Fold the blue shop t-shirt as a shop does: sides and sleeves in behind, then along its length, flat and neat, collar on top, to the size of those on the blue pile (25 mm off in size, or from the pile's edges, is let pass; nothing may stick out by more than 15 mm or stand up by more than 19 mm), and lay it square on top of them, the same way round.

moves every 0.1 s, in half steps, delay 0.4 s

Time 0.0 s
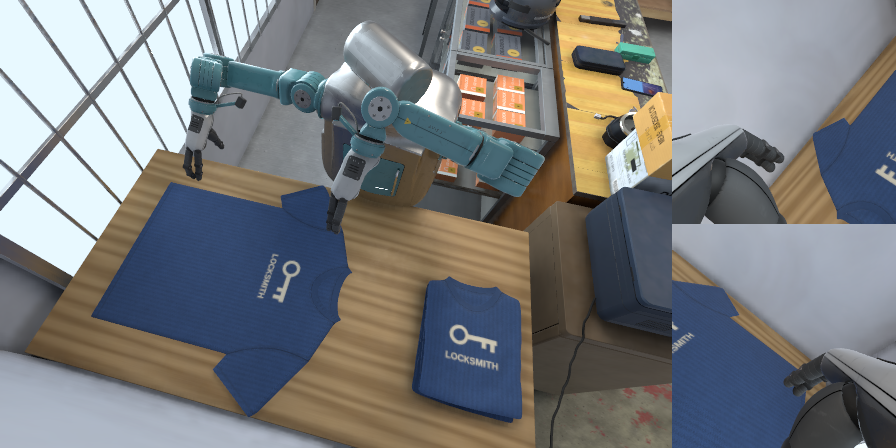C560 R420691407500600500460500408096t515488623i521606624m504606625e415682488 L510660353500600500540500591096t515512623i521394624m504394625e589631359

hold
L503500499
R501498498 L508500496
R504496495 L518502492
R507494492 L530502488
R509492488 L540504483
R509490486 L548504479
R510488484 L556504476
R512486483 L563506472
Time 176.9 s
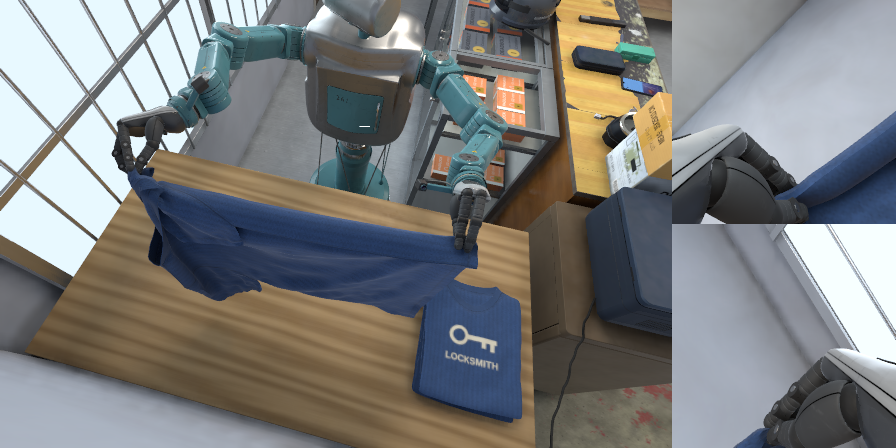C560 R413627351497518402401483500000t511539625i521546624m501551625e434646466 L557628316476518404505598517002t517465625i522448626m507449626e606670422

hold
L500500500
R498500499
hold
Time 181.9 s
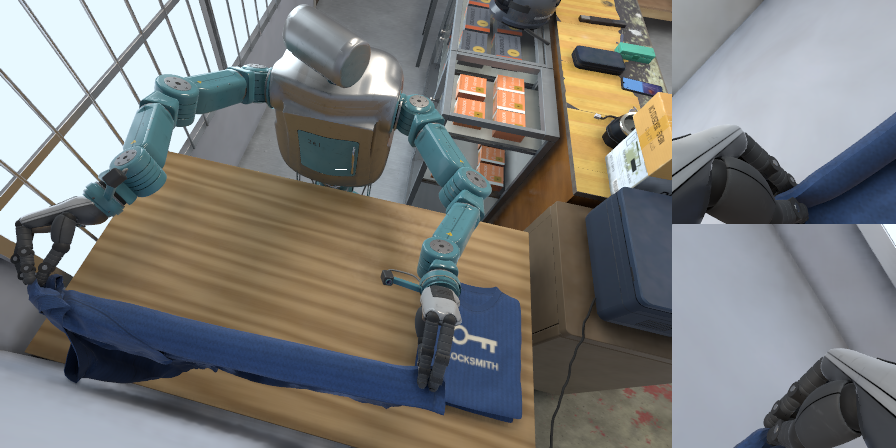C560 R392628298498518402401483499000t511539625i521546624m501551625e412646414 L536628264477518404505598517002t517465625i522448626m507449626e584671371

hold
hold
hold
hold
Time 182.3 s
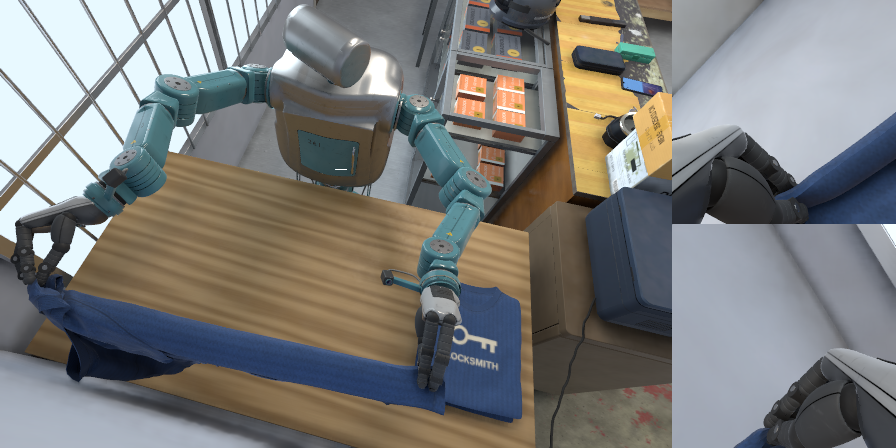C560 R392628298498518402401483499000t511539625i521546624m501551625e412646414 L536628264477518404505598517002t517465625i522448626m507449626e584671371

hold
hold
hold
hold
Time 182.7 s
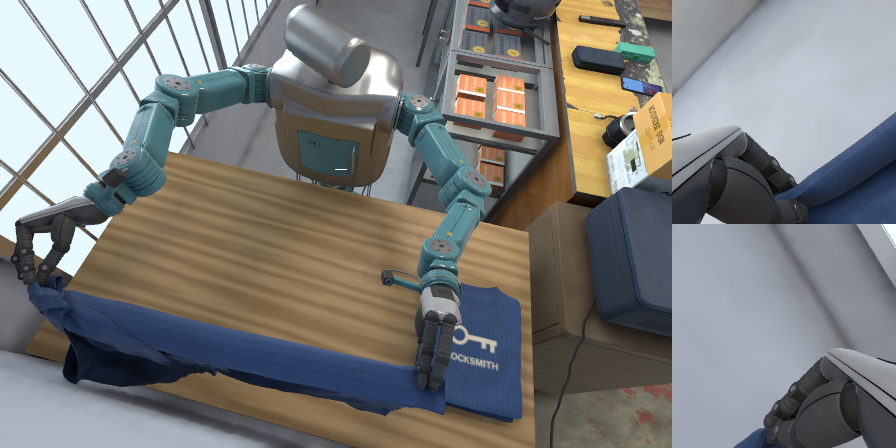C560 R392628298498518402401483499000t511539625i521546624m501551625e412646414 L536628264477518404505598517002t517465625i522448626m507449626e584671371

hold
hold
hold
hold
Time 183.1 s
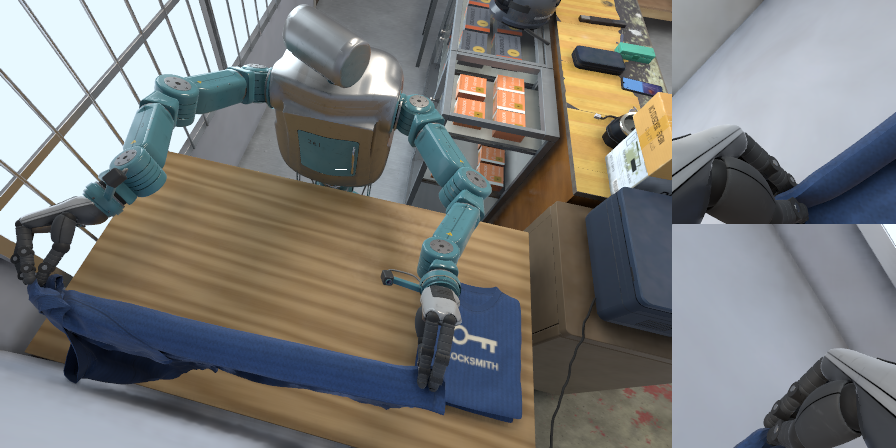C560 R392628298498518402401483499000t511539625i521546624m501551625e412646414 L536628264477518404505598517002t517465625i522448626m507449626e584671371

hold
hold
hold
hold
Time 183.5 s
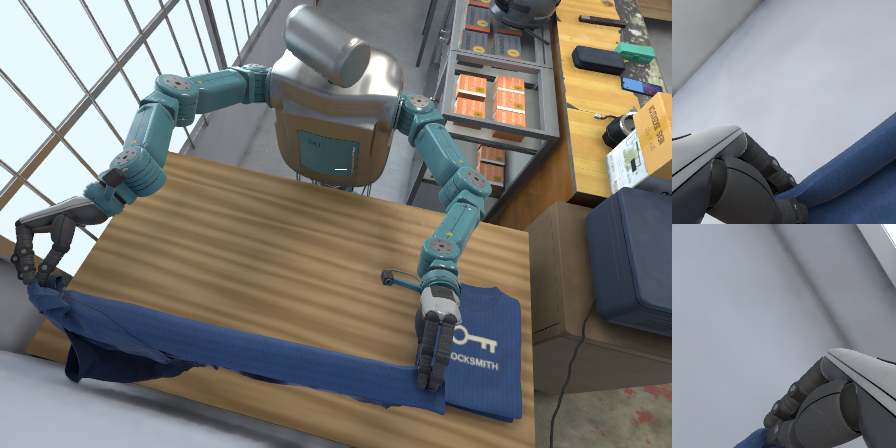C560 R392628298498518402401483499000t511539625i521546624m501551625e412646414 L536628264477518404505598517002t517465625i522448626m507449626e584671371

hold
hold
hold
R499502502 L501502503501500498500
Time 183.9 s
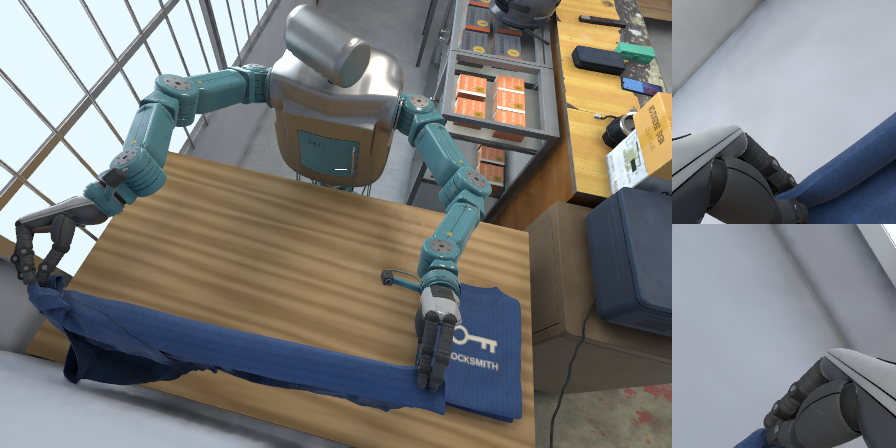C560 R392628298498518402401483499000t511539625i521546624m501551625e412646414 L536628264477518404505598517002t517465625i522448626m507449626e584671371

R501504504503500499500 L502504505503500499500
R501508509505500498500 L504506508504500499500
R503510514507500498500 L502510511507500498500
R504516518507500498500 L503516516509500499500
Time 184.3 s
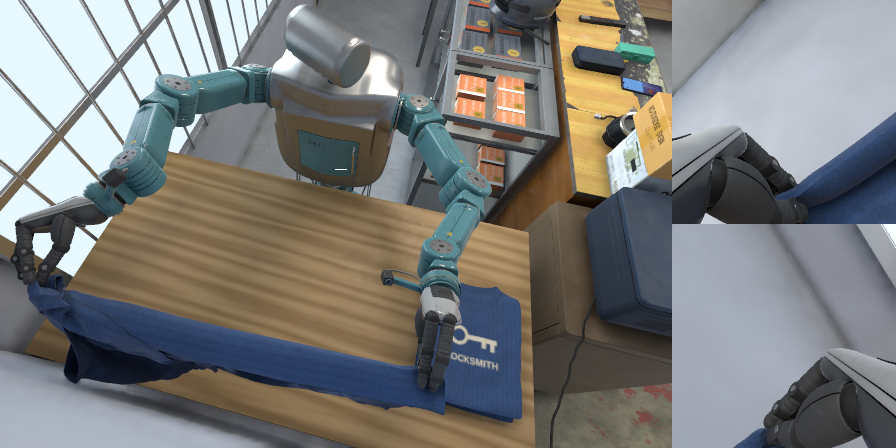C560 R392628298498518402401483499000t511539625i521546624m501551625e412646414 L536628264477518404505598518002t517465625i522448626m507449626e584671371

R503520520510498497500 L504520518510500497500
R504524523512498496500 L507522522512500496500
R505526527514500497500 L506526525514500497500
R507530532517500495500 L507530528517500495500
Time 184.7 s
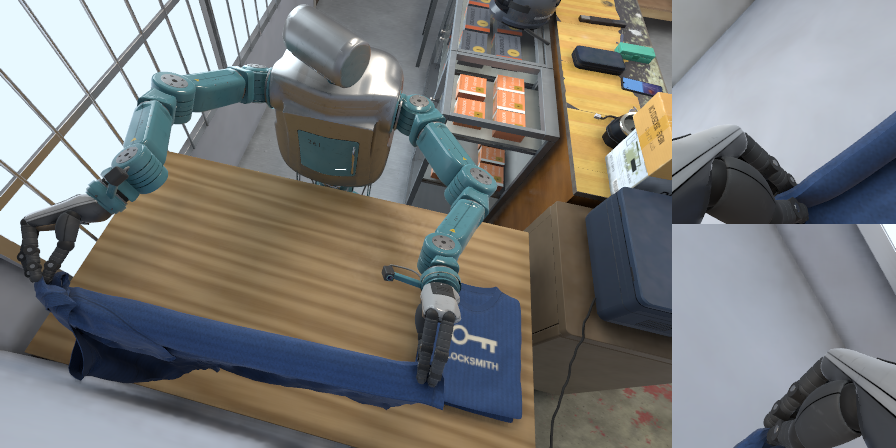C560 R392630301498522403401484498000t511539625i521546624m501551625e410646416 L536630266478522405506597522002t517465625i522448626m507449626e587669372

R507534534517498495500 L508534531518500496500
R506538536519498494500 L509534533521500495500
R508540537519498494500t509542477e478494526 L509538535523500496500
R509542539522498493500e480492527 L509540539523500496500
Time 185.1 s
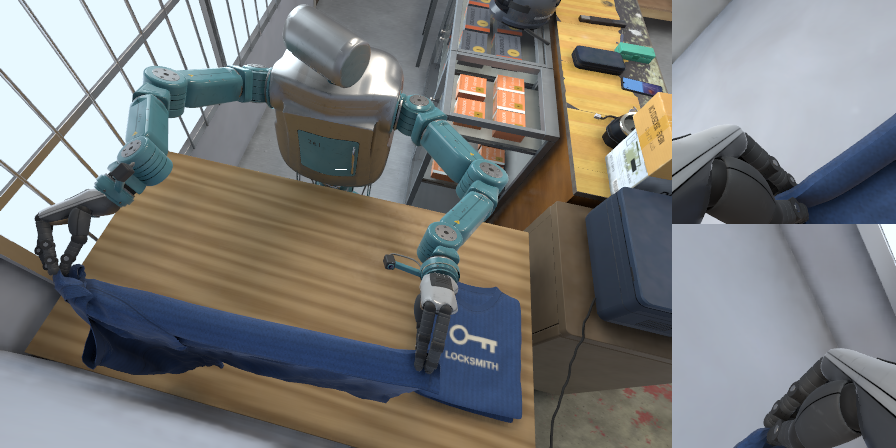C560 R393636306500531405401488496000t511540625i521547624m501551625e405645420 L537635271478532408508595531002t517465625i522448626m507449626e593668375

R508544543524498494500 L510544542525500494500
R509546546524498492500e484500513 L510546542526500493500e531482526
R509548546524498492500e479504522 L508548541528502493500
R511550546526498493500e481500523 L510548542528502493500
